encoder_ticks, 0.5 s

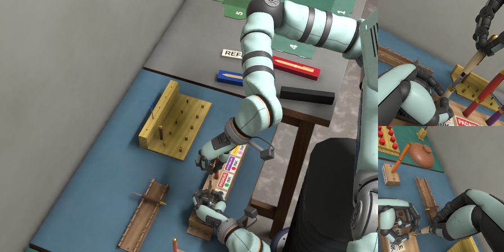R joints 114 25 -78 105 93 -92 112, 427 133 1013, 2 1 -100, 90 43 2, 0, tips 13 33 105, 17 44 104, 3 48 106. L joints 14 64 -33 131 4 -18 142, 433 130 913, 17 -96 -23, -98 -18 2, 0, tips 15 -29 91, 16 -47 92, 5 -37 54. Torso joints 205. Base. Camera 319 777 1999, 15 -60 -78, -97 -24 0
3343,2330,1163,3243,3102,997,3327,0,13,33,105,17,44,104,3,48,106,2212,2781,1677,3541,2094,1843,3663,0,15,-29,91,16,-47,92,5,-37,54,205,0,0,2048

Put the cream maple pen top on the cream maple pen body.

3352,2290,1131,3197,3126,975,3377,0,11,39,103,17,43,104,4,43,103,2211,2783,1678,3539,2094,1846,3662,0,16,-33,89,16,-43,89,5,-37,54,205,0,0,2048
